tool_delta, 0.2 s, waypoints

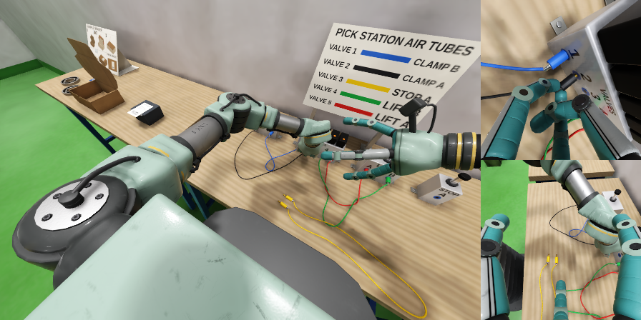R 246 291 253, -63 58 51, 77 40 50, 142, tips 0 -82 147, 71 41 147, -71 41 147. L 307 557 488, 27 87 42, 46 -50 73, 16, tips 0 -28 100, 9 -5 147, -9 -5 148. Base. Head 33 52. Camera 609, 0 79 61, 100 0 0

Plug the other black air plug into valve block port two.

R500500500500500500500 L500500500500500500511t500500500i508496499m493496499 B500500500
